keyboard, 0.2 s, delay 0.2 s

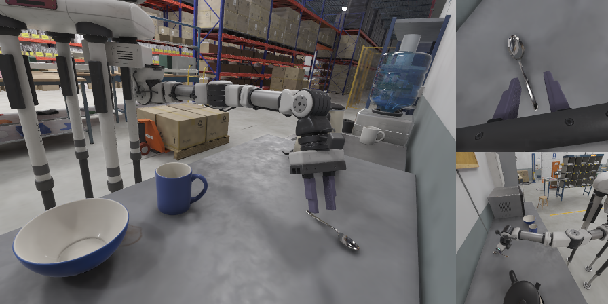R 226 269 404, 16 89 -42, -95 3 -30, 34. Camera 321, 3 37 93, 100 -8 0

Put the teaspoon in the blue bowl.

> d1 f1
